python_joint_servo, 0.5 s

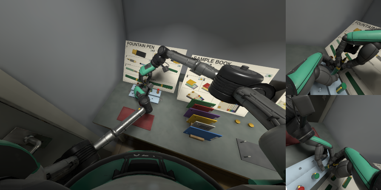R joints 75 14 -83 48 111 -67 -76, 561 -7 106, 3 0 -100, -16 99 -1, 0, tips 15 39 124, 24 56 126, 6 51 124, -10 43 56, -22 42 51. L joints 17 4 -47 84 -50 -63 147, 555 -1 60, 77 -39 -50, -46 -89 0, 18, tips 15 -30 124, 24 -64 125, 6 -64 125, -10 -40 66, -22 -39 59. Torso joints 324. Base. Head 1 50. Camera 99 1 572, 60 1 -80, 2 -100 0
right.servo_j([1.316, 0.243, -1.441, 0.834, 1.931, -1.169, -1.331])
right.gripper.move(0.000)
right.move_thumb(0.015, 0.039, 0.124)
right.move_index(0.024, 0.056, 0.126)
right.move_middle(0.006, 0.051, 0.124)
right.move_ring(-0.010, 0.043, 0.056)
right.move_little(-0.022, 0.042, 0.051)
left.servo_j([0.303, 0.067, -0.824, 1.464, -0.871, -1.102, 2.562])
left.gripper.move(0.018)
left.move_thumb(0.015, -0.030, 0.124)
left.move_index(0.024, -0.064, 0.125)
left.move_middle(0.006, -0.064, 0.125)
left.move_ring(-0.010, -0.040, 0.066)
left.move_little(-0.022, -0.039, 0.059)
torso.move(0.324)
base.move(0.000, 0.000, 0.000)
head.move(0.018, 0.874)

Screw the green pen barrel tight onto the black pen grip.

right.servo_j([1.331, 0.087, -1.409, 0.553, 1.959, -1.352, -1.620])
right.move_thumb(0.018, 0.053, 0.119)
right.move_index(0.021, 0.042, 0.121)
left.servo_j([0.303, 0.068, -0.823, 1.464, -0.871, -1.101, 2.562])
left.gripper.move(0.019)
left.move_index(0.024, -0.063, 0.125)
left.move_little(-0.022, -0.040, 0.059)
head.move(0.017, 0.874)
